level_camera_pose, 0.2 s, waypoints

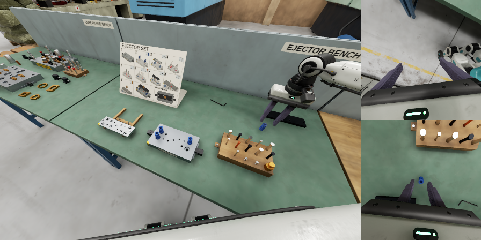R 415 425 370, 0 100 0, -88 0 47, 44. L -546 270 17, 0 100 0, 99 0 12, 128. Base. Head -7 49. Camera 495, 0 75 66, 100 0 0
R604606343500600500412500547044 L364568254500600500599500512128 B500500500 E500500

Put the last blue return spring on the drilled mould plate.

R604607343500600501412500547044 E503499
